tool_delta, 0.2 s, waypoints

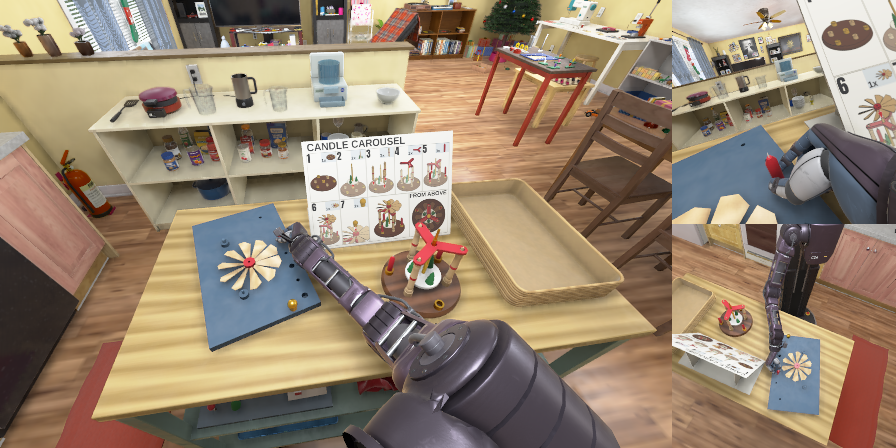R -164 597 562, -74 60 31, 38 0 92, 3, tips 12 27 104, 14 48 105, 5 37 59, -8 34 52, -18 33 47. Base. Head -43 44. Camera 641, 0 70 72, 100 0 0

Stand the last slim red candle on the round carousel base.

R500500500500500500497t501512496i502487496m500500497r500500498l500500498 B500500500
